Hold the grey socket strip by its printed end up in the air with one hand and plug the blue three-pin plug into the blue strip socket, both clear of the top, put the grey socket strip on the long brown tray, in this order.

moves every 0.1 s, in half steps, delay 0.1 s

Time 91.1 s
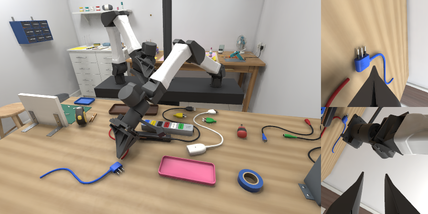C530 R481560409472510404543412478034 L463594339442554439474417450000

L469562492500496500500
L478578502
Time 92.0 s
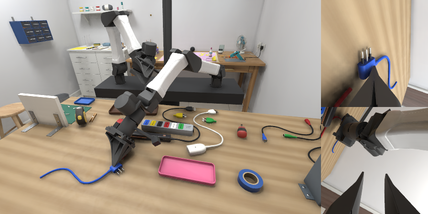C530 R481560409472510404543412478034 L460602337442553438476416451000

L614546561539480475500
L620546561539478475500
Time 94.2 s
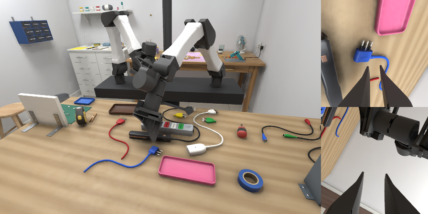C530 R481560409472510404543412478034 L492594355465581453510454412017

L501530504533444529500
L498524501533444529500
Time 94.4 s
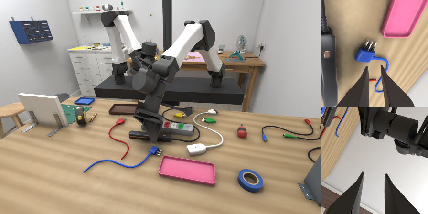C530 R481560409472510404543412478034 L492596355466582455526462411020

L496520499531444531500
L494520500531444531503
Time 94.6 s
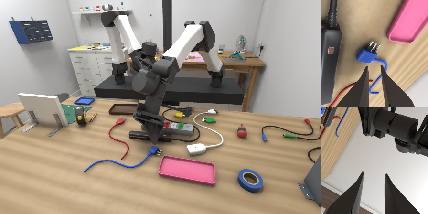C530 R481560409472510404543412478034 L492596355466582455535467412020

L496520501531444531500
L496522501531444529500
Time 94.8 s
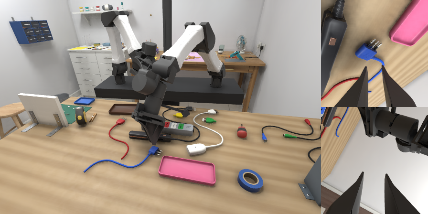C530 R481560409472510404543412478034 L491595355465582455547474416023

L494522500531446529500
L494522500531446531503
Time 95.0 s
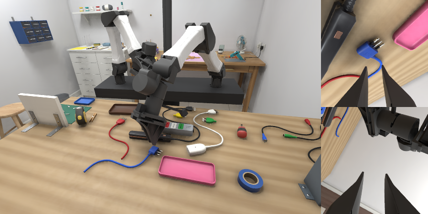C530 R481560409472510404543412478034 L491595354464582455558482421023

L491520498531446531500
L493520496531446531500
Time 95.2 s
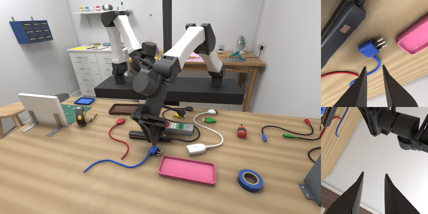C530 R481560409472510404543412478034 L490595354464582455567489427026

L494520491527450530500
L494518487521456525500
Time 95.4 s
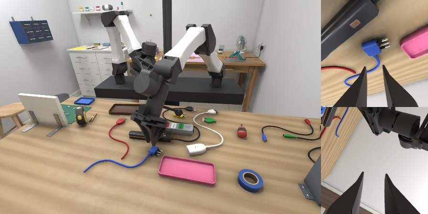C530 R481560409472510404543412478034 L489595354463582456575498434026

L497518490518468520500
L495518491512478513503
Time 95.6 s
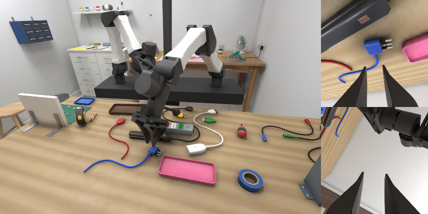C530 R481560409472510404543412478034 L489595353463581455583507444026

hold
hold
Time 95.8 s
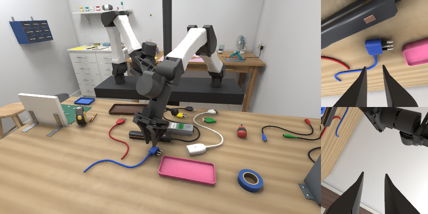C530 R481560409472510404543412478034 L489595353463581455585510447028

hold
hold
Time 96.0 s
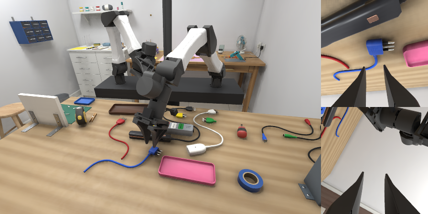C530 R481560409472510404543412478034 L489596353463581455585511449029

hold
hold
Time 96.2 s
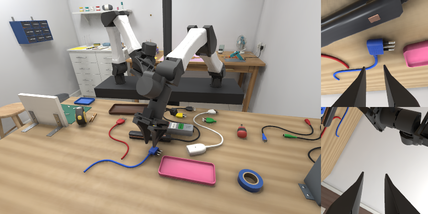C530 R481560409472510404543412478034 L489595353463581455586511450029

L489532482499492502496
L480550470496486501489
L477572469
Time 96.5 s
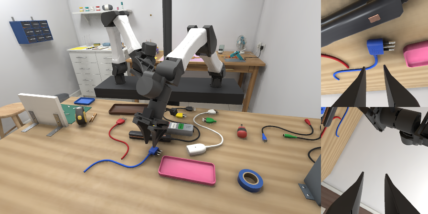C530 R481560409472510404543412478034 L489596353463581455586512450027

L479588475498488499500
L488578485499490498500
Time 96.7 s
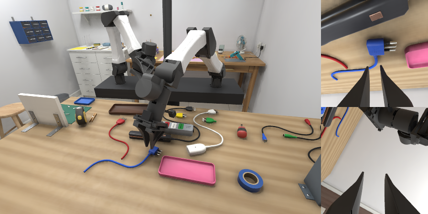C530 R481560409472510404543412478034 L487598351463581454587512452018

hold
hold
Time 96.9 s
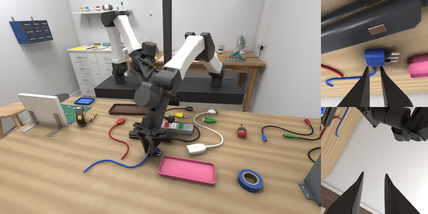C530 R481560409472510404543412478034 L487604350465581453588511453018

hold
L492532494499496498495
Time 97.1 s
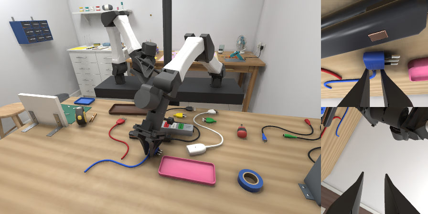C530 R481560409472510404543412478034 L487604350465581453588511454018

L492534494499496498482
hold
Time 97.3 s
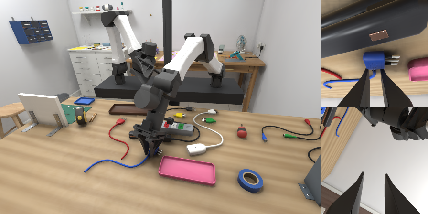C530 R481560409472510404543412478034 L486604349465581453588511455018

L493534496
hold
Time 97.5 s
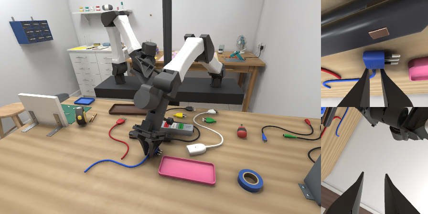C530 R481560409472510404543412478034 L486604349465581452588511455018

hold
hold
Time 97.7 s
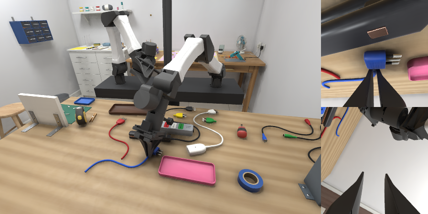C530 R481560409472510404543412478034 L486604349466581452589511455006

R499506502 L495528503
R511504493500502500500 L505504519505500497500
R524504483502502501500 L516472537509500494500
R544504470 L519434540
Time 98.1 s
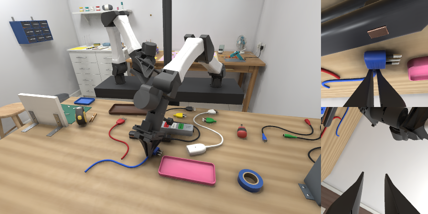C530 R481561409472510404543413478034 L486604349466581452589511455006

R559500457 L522392542507500494500
R565502456502502501500 L515350540506504498500
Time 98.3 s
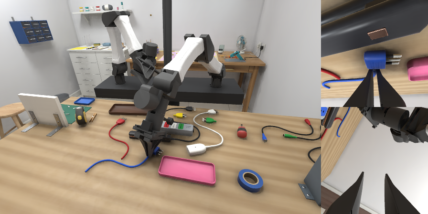C530 R483561408472511405544413477034 L487604350466581453589511455006

R563510458 L503312534500510506500
R561514459 L500290529498516515500
